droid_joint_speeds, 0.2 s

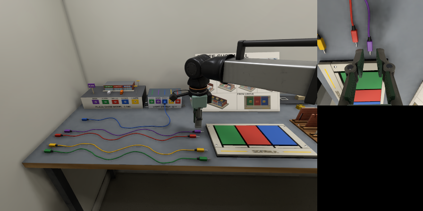R joints 48 85 138 158 -3 -87 132, 537 -558 57, -8 0 -100, 0 -100 0, 22. Torso joints 666. Base. Camera 660 -56 421, 6 -87 -49, -100 -5 -3

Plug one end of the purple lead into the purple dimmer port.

[0.00, -0.11, 0.007, 0.007, 0.00, 0.10, 0.00, 0.77, -0.001, 0.000, 0.000, 0.00]
